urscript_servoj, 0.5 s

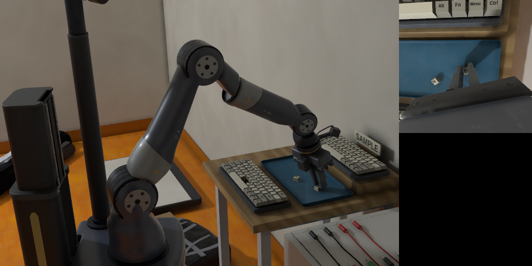R joints -20 38 83 8 41 -20, 565 210 25, 27 20 -94, 58 -81 0, 15. Torso joints 373. Camera 300 -1347 816, -4 93 -37, 100 2 -6
servoj([-0.3571, 0.6625, 1.4442, 0.1373, 0.7112, -0.3557])
rq_move(221)
set_torso([0.373])

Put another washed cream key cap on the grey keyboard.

servoj([-0.3773, 0.5921, 1.4752, 0.1153, 0.7431, -0.3003])
rq_move(227)
